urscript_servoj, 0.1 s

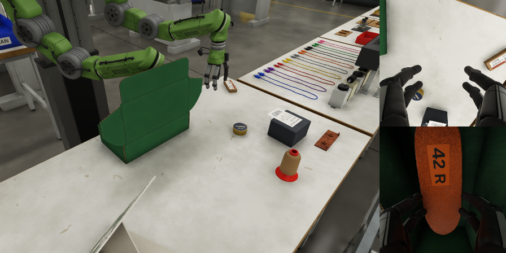R joints -30 13 26 66 115 143 152, 495 1 54, -1 -17 -99, 100 -2 0, 74, tips 18 -47 147, 18 43 147, -18 41 147, -18 -42 147. L joints 20 0 66 42 49 -132 -47, 542 361 130, 6 1 -100, -25 97 0, 84, tips 19 50 147, 18 -50 147, -18 -50 147, -18 51 147. Torso joints 789. Base. Camera 1182 -482 663, -55 58 -60, 71 70 3
servoj([-0.5238, 0.2344, 0.4601, 1.1515, 2.0072, 2.4997, 2.6542]) # right
rq_move(106) # right
set_thumb([0.018, -0.047, 0.147]) # right
set_index([0.018, 0.043, 0.147]) # right
set_middle([-0.018, 0.041, 0.147]) # right
set_ring([-0.018, -0.042, 0.147]) # right
servoj([0.3440, 0.0037, 1.1488, 0.7374, 0.8489, -2.2990, -0.8175]) # left
rq_move(86) # left
set_thumb([0.019, 0.050, 0.147]) # left
set_index([0.018, -0.050, 0.147]) # left
set_middle([-0.018, -0.050, 0.147]) # left
set_ring([-0.018, 0.051, 0.147]) # left
set_torso([0.789])
set_base([0.000, 0.000, 0.0000])

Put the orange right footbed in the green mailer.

servoj([-0.5243, 0.2519, 0.3846, 1.1668, 2.0833, 2.4017, 2.7340]) # right
rq_move(136) # right
set_thumb([0.018, -0.034, 0.146]) # right
set_index([0.018, 0.019, 0.143]) # right
set_middle([-0.018, 0.021, 0.144]) # right
set_ring([-0.018, -0.020, 0.143]) # right
servoj([0.3443, 0.0052, 1.1476, 0.7362, 0.8491, -2.2987, -0.8177]) # left
rq_move(85) # left
set_thumb([0.019, 0.051, 0.147]) # left
set_index([0.018, -0.049, 0.147]) # left
set_middle([-0.018, -0.051, 0.147]) # left
